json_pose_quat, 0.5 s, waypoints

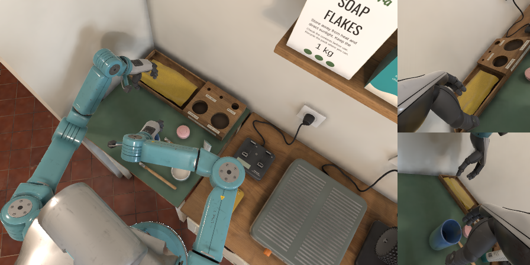R 457 64 118, -1 -1 -100, 100 -1 -1, 81, tips 15 -1 124, 21 94 125, 4 95 125. L 651 174 163, -1 1 -100, -90 43 1, 62, tips 15 -8 124, 21 -85 125, 4 -86 125. Base. Camera 154 -203 1106, 37 11 -92, 35 -93 3
{"right": {"position": [0.457, 0.064, 0.118], "rotation": [0.000, 0.709, 0.705, -0.004], "gripper": 0.081, "thumb": [0.015, -0.001, 0.124], "index": [0.021, 0.094, 0.125], "middle": [0.004, 0.095, 0.125]}, "left": {"position": [0.651, 0.174, 0.163], "rotation": [0.001, 0.532, -0.847, -0.004], "gripper": 0.062, "thumb": [0.015, -0.008, 0.124], "index": [0.021, -0.085, 0.125], "middle": [0.004, -0.086, 0.125]}, "base": [0.000, 0.000, 0.000]}

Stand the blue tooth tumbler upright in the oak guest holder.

{"right": {"position": [0.468, 0.081, 0.080], "rotation": [0.001, 0.709, 0.705, -0.003], "thumb": [0.015, -0.002, 0.124], "middle": [0.004, 0.094, 0.125]}, "left": {"thumb": [0.015, -0.009, 0.124]}}
